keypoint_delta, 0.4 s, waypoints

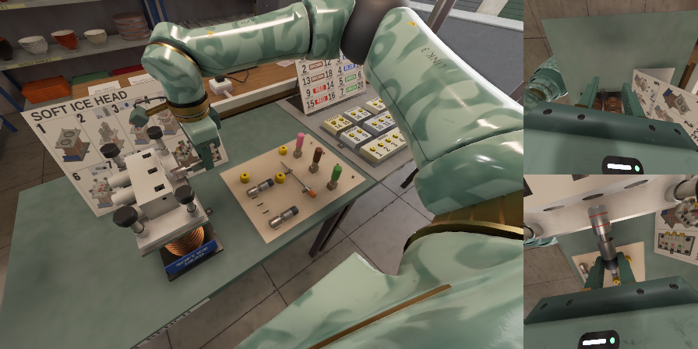R -127 326 319, 0 100 0, -55 0 84, 24. L -478 248 154, 1 100 0, -30 1 95, 41. Base. Camera 518, 0 76 65, 100 0 0

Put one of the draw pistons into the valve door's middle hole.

R496501497486499517512499478 L500500500501501501501501500 B500500500
